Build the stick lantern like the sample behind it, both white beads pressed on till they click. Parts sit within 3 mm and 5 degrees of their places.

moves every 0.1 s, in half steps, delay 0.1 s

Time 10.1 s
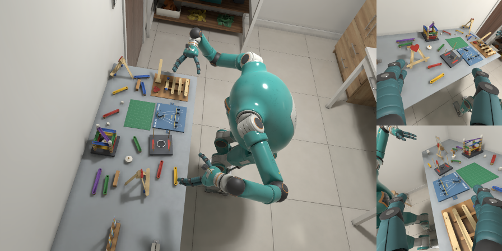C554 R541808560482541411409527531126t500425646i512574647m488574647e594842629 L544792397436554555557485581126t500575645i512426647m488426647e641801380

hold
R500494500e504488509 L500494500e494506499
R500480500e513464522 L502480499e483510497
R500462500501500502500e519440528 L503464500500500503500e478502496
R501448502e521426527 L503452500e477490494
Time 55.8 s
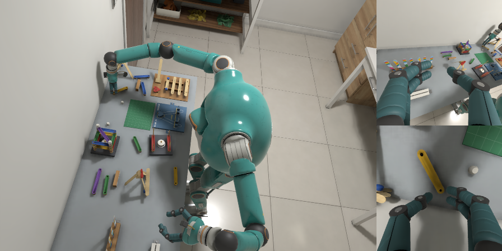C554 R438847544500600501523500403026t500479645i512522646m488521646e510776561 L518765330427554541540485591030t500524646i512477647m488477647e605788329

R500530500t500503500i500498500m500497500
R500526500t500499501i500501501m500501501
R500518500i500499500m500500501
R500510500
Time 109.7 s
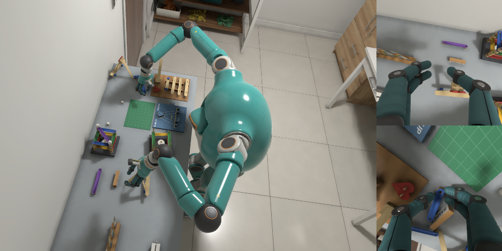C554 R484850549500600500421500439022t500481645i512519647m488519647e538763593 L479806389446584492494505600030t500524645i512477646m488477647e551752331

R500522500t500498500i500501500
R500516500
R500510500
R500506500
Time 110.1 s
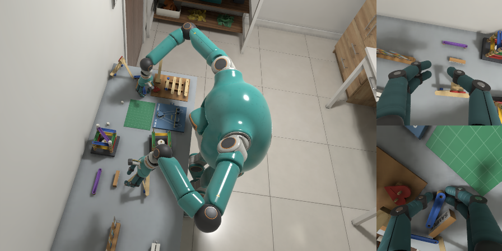C554 R484853548500600500421500439024t500479645i512520647m488520647e537765593 L479806389446584492494505600030t500524645i512477646m488477647e551752331

hold
L500500500
hold
Rt500504500i500496500m500496500
Rt500505500i500495500m500495500
Ri500495500m500495500
Rt500505500i500495500m500495500
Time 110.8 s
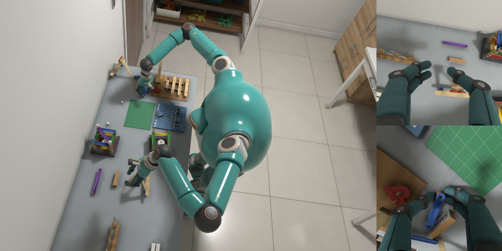C554 R484853548500600500421500439017t500482645i512516647m488516647e537765593 L479806389446584492494505600030t500524645i512477646m488477647e551752331

Rt500505500i500495500m500495500
Rt500505500i500495500m500495500
Rt500505500i500495500m500494500
Rt500501500i500495500m500497500
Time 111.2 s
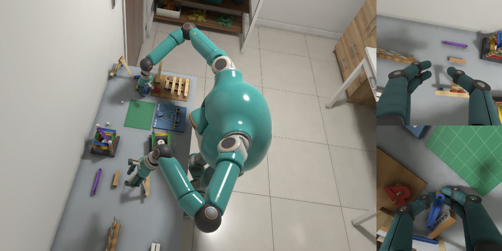C554 R484853548500600500421500439009t500486646i512511647m488511647e537765593 L479806389446584492494505600030t500524645i512477646m488477647e551752331

Rt500510496i500493497m500493497
Rt500520490i500486493m500486493
Rt500527484i500481489m500480489
Rt500526485i500482490
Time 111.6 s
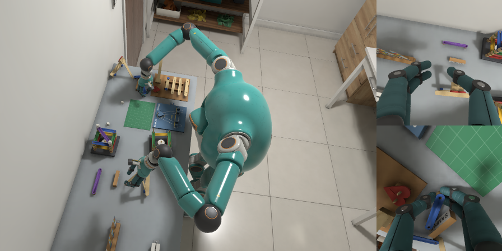C554 R484853548500600500421500439004t500488645i512509646m488509646e537765593 L479806389446584492494505600030t500524645i512477646m488477647e551752331

Ri500481491m500480490
Ri500481491
hold
R500498500
R502484499
R501464492500502503500
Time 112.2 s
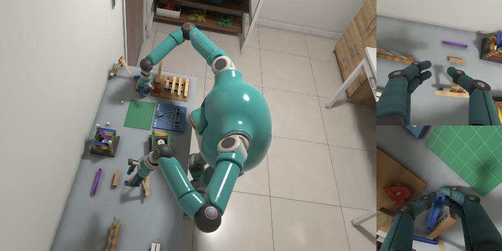C554 R484853548500600500421500439004t500489644i512509646m488509646e538764593 L479806389446584492494505600030t500524645i512477646m488477647e551752331

R506446464500510507500
R514440429499522513500
R520446406497538524500
R524456391494550533500
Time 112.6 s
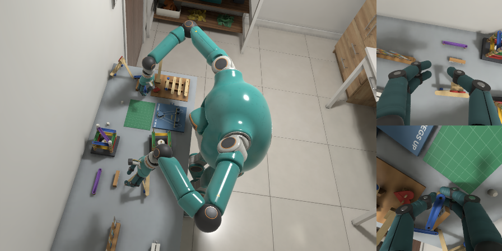C554 R486842538492600500415493448004t500489644i512509646m488509646e537761593 L479805389446584492494505600030t500524645i512477646m488477647e551752331

R525462385484558536500
R525462382472564534500
R525462382464570522500
R524460381460574509500
